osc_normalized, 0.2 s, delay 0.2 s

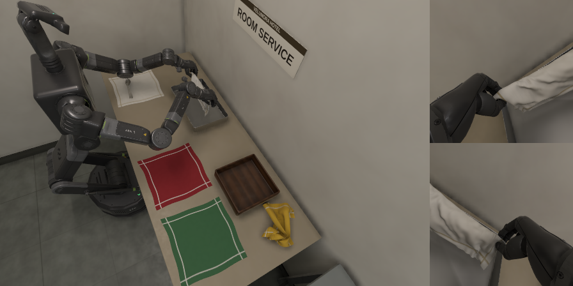R 657 -125 939, 20 0 -98, 98 0 20, 0, tips 17 44 122, 22 60 125, 4 58 125, -13 53 122, -28 55 109. L 659 126 940, 21 0 -98, -98 0 -21, 0, tips 16 -46 122, 20 -60 126, 4 -55 124, -13 -52 122, -27 -53 109. Base. Camera 205 -934 1875, 31 47 -82, 89 -45 8

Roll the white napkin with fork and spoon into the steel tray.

[-0.004, 0.000, 0.003, 0.000, 0.000, 0.000, 0.99, 0.000, 0.000, 0.000, 0.000, 0.000, 0.000, 0.000, 0.000, 0.000, 0.000, 0.000, 0.000, 0.000, 0.000, 0.000, -0.004, 0.000, 0.003, 0.000, 0.000, 0.000, 1.00, 0.000, 0.000, 0.000, 0.000, 0.000, 0.000, 0.000, 0.000, 0.000, 0.000, 0.000, 0.000, 0.000, 0.000, 0.000, 0.000, 0.000, 0.000]
